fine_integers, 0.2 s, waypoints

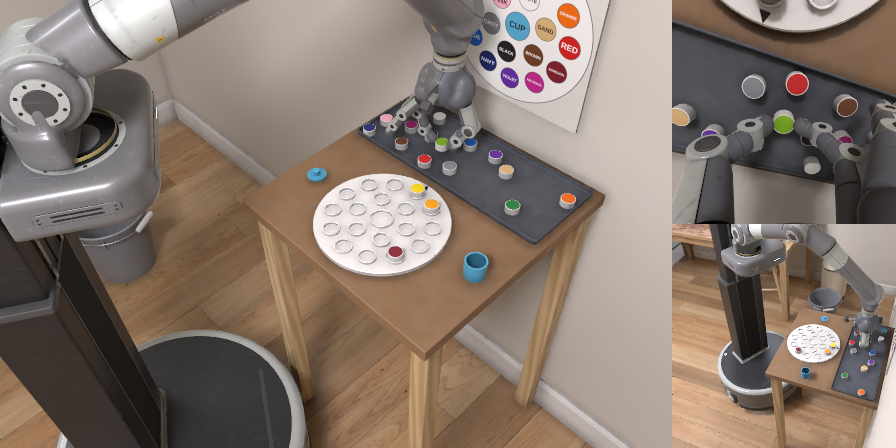R 684 192 847, -1 2 -100, -70 72 2, 23, tips 0 -24 175, 30 106 171, 0 22 177, -30 108 169. Base. Camera 312 -786 1687, 10 69 -72, 98 -21 -7
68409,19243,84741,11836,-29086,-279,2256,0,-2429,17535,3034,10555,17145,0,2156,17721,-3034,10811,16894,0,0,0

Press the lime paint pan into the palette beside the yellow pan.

66553,18097,85925,10815,-29486,-278,795,0,-1602,17266,3034,10155,17345,0,977,17301,-3034,10011,17394,7,0,-3
